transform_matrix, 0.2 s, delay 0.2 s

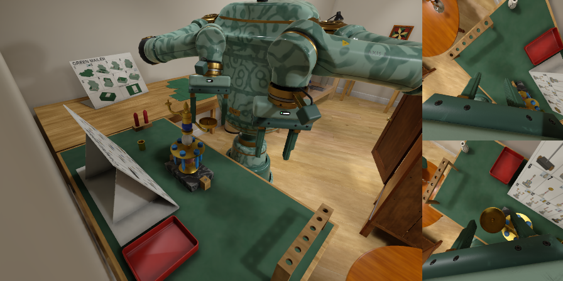R 395 103 277, 24 24 -94, 71 -71 0, 74. L 402 319 282, 0 0 -100, 64 -77 0, 50. Base. Camera 756 485 546, -59 -60 -54, -73 69 3
right matrix: 0.662 0.709 0.243 0.395 0.666 -0.705 0.242 0.103 0.343 0.002 -0.939 0.277; gripper: 0.074
left matrix: 0.768 0.640 0.001 0.402 0.640 -0.768 0.000 0.319 0.001 0.001 -1.000 0.282; gripper: 0.050
base: 0.000 0.000 0.000

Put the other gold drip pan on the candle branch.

right matrix: 0.662 0.709 0.244 0.391 0.666 -0.706 0.242 0.096 0.344 0.002 -0.939 0.301; gripper: 0.080
left matrix: 0.768 0.640 0.001 0.402 0.640 -0.768 0.000 0.318 0.001 0.001 -1.000 0.282
